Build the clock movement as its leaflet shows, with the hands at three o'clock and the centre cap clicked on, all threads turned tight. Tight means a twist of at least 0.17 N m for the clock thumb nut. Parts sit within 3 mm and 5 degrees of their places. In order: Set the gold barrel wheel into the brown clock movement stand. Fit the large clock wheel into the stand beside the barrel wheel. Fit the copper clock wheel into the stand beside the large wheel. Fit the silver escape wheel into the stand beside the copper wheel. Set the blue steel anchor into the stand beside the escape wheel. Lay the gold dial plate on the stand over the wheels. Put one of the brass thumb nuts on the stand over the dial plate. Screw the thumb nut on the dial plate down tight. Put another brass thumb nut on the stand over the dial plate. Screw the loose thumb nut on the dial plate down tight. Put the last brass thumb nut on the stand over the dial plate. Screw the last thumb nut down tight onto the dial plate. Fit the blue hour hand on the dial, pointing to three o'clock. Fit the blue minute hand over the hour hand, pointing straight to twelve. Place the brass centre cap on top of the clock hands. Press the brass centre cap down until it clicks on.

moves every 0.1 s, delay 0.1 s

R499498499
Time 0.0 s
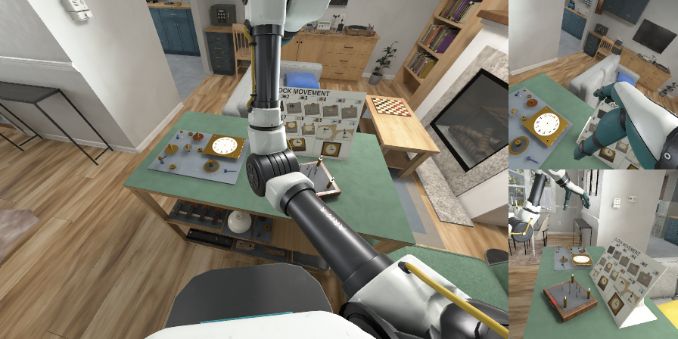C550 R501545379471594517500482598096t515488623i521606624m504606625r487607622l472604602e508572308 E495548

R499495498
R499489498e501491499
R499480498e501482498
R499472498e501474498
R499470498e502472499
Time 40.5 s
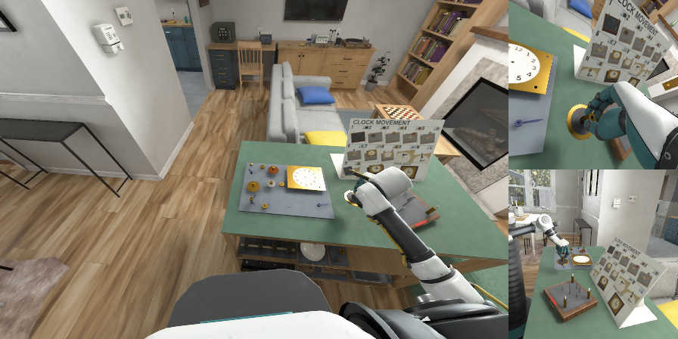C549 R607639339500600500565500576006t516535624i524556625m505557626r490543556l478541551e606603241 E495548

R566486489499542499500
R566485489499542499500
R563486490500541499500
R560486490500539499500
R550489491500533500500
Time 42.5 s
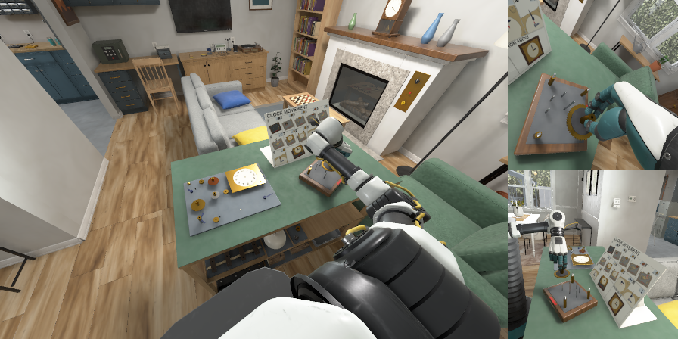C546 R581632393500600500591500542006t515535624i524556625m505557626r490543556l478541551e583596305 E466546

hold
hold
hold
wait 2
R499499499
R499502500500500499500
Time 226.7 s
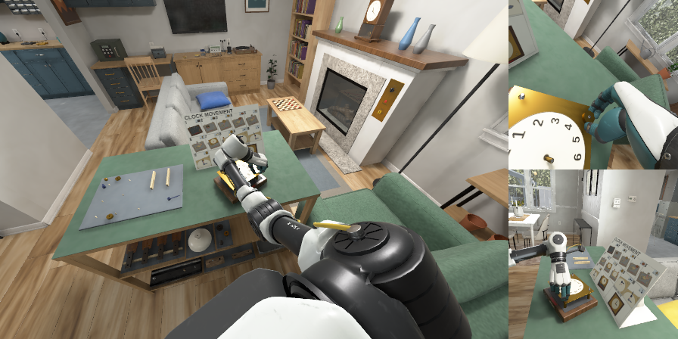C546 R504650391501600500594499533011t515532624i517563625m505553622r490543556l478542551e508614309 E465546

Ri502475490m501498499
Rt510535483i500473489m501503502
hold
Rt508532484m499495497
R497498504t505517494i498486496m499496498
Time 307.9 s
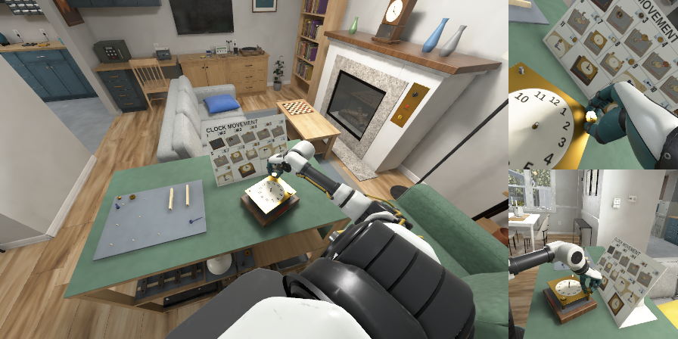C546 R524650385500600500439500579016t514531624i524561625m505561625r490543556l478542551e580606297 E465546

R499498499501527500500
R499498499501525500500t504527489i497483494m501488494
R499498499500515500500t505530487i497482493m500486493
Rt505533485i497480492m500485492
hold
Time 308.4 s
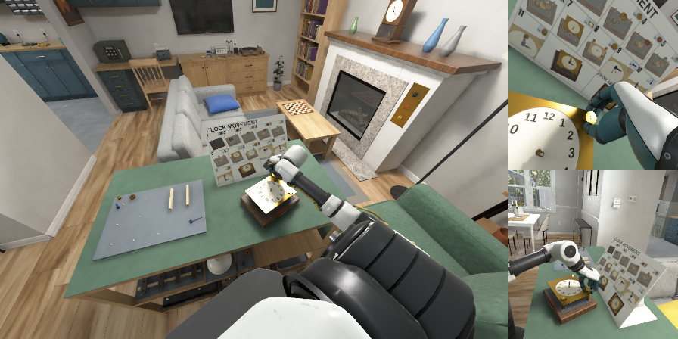C546 R524650385500600500470500595016t515531624i524561625m506561625r490543556l478542551e574613294 E465546

Rt505533485
R498498499500501499500
R498498499500507499500
R498498499500516500500
R498498499500524500500
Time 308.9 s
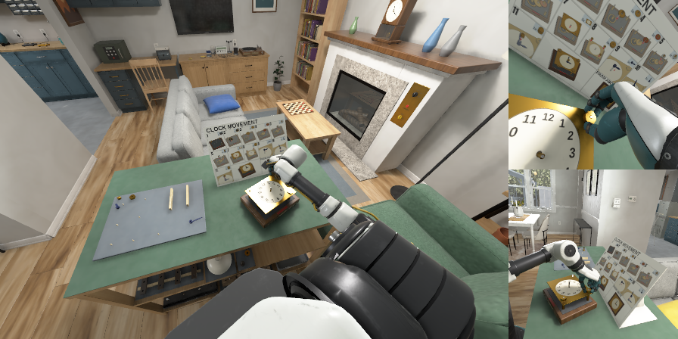C546 R524650385500600500473500596014t514531624i527560625m506561624r490543556l478542551e573614294 E465546

R498498500500528500500i494481491
R498498500500521499500
hold
Rt509533485
R499498499500500500500
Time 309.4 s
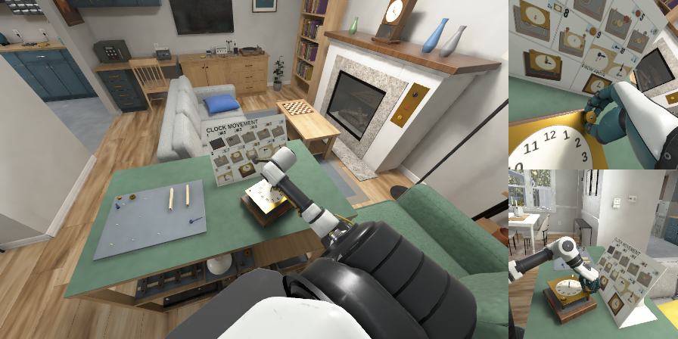C546 R524650385500600500507500600014t512531624i526559625m506561624r490543556l478542551e561621292 E465546

hold
hold
R498498500500509500500
R498498500500518500500t509533485i494480491
R498498500500526500500
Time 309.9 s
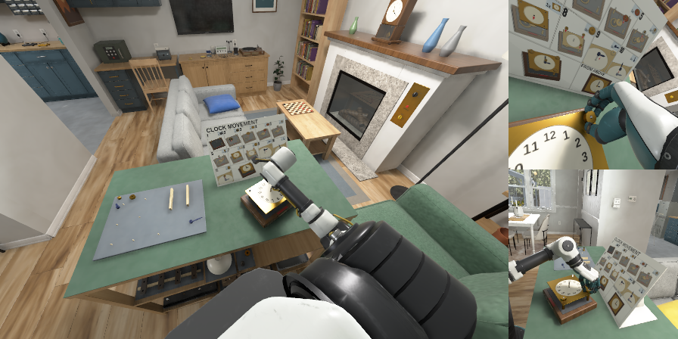C546 R524650385500600500515500599014t513531624i526559625m506561624r490543556l478542551e556623292 E465546

R499498500500528500500
R498498500500520500500
Rt510534485i492480491m500486494
hold
hold
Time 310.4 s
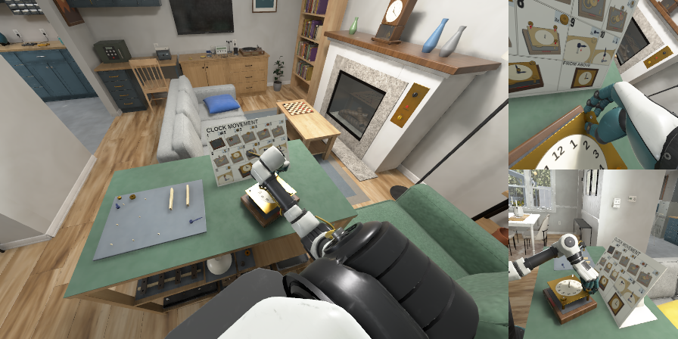C546 R524650385500600500544500590015t513531624i525560625m506561625r490543556l478542551e547625294 E465546

hold
R499498499500509500500t507534484i497479491
R499498499500519500500
R498498500500526500500
R498498500500528499500t504534484i498479491m499487494
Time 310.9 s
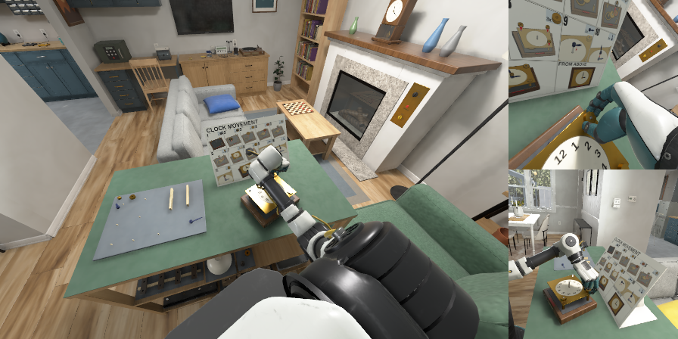C546 R524650385500600500558500581016t518530624i522561625m506560625r490543556l478542551e540626295 E465546

R499498499500520499500
hold
hold
hold
R499498500500509500500t504534484
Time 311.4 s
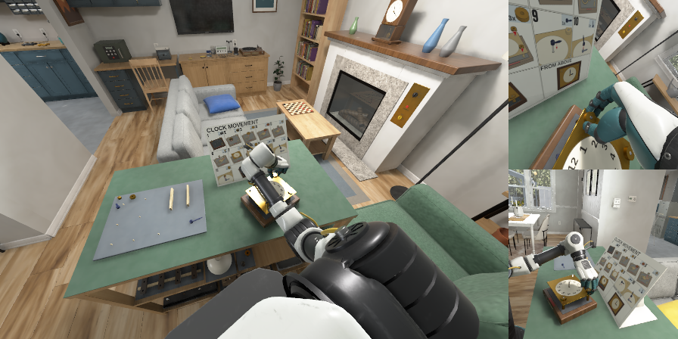C546 R525650385501600500575500567016t517530624i523561625m506561625r490543556l478542551e535625297 E465546

R499498500500518500500
R500498500500526500500
R500498499500528500500
R500498499500520500500
hold
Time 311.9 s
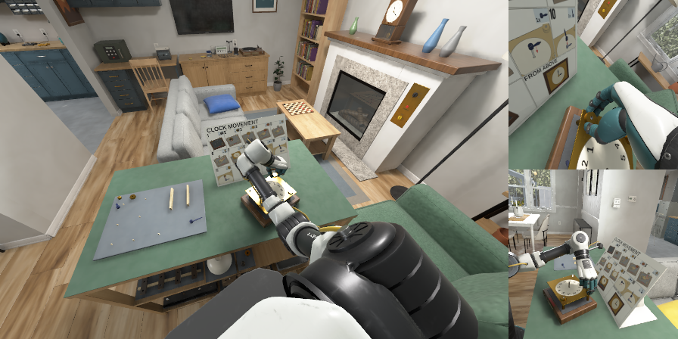C546 R525650386500600500593500537016t513531624i523560625m506562625r490543556l478542551e527622303 E465546

R500498498500502500500t509534485i497481492m500484493
hold
hold
R500498498500513500500
R501498498500523500500
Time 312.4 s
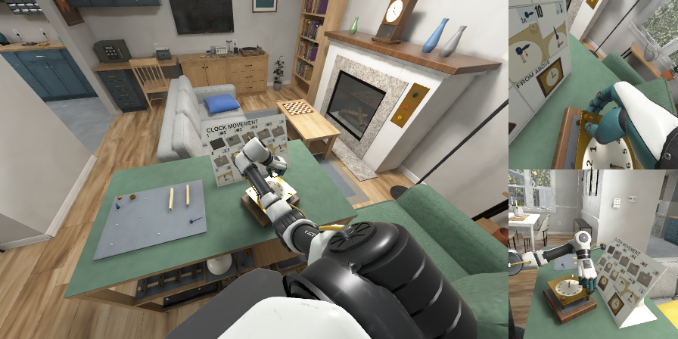C546 R524650386500600500594500533016t512530624i522560625m508562625r490543556l478542551e526621304 E465546

R500498498500520500500
R500498498
hold
Rt512534485i498481492
hold
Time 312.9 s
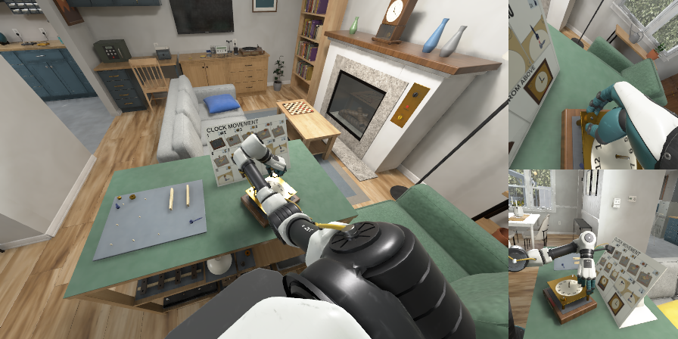C546 R525650385500600500599500512016t511530624i522560625m508562625r490543556l478542551e523618307 E465546

Rt506519495i499490497m498492497
Rt499500500i499500500m500499500
Rt499498500i499502500m500502500
Rt500496500i499504500m501504500
Rt501494500i500507500m500507500r500499502l500499501
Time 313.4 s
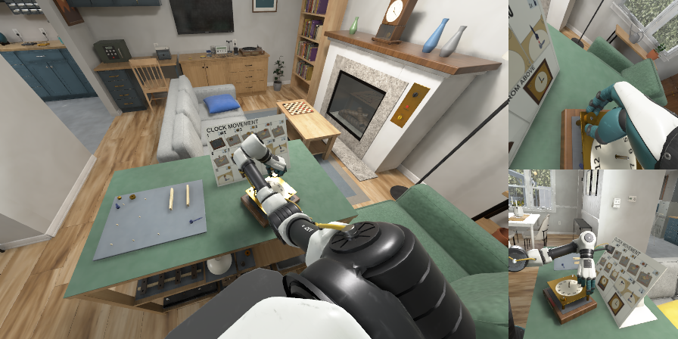C546 R525650385500600500599500512021t511527624i522563626m508564626r490543556l478542551e523618307 E465546

Rt503495500i501508500m499506500r500497503l501497503
Rt504497500i501505500m499503500r500498506l501498505
Rt503500500i501501500r500499504
Rt501502500r500500503l500500503
Rm499499500r500500502l500501503
